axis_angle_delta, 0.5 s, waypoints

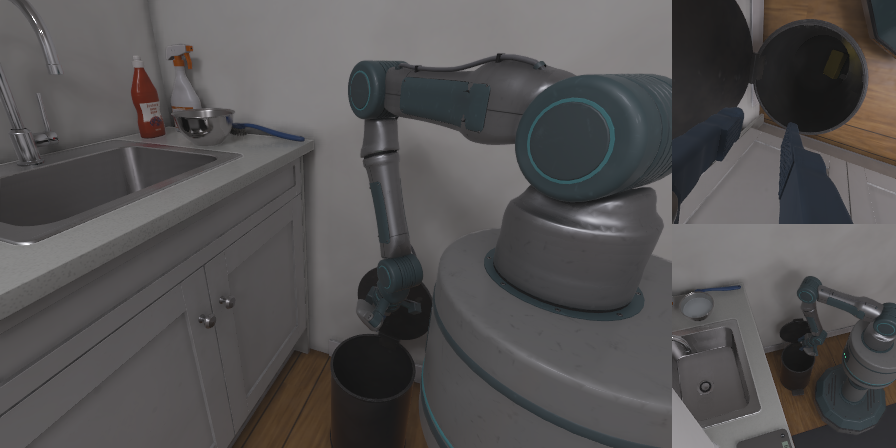R 423 -128 514, 37 -17 -91, -27 92 -27, 45. Camera -36 451 1163, 65 -62 -43, -69 -73 1

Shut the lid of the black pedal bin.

position: 0.9 -4.9 11.0; rotation: -0.95 0.25 -0.20 5.6; gripper: 4.2
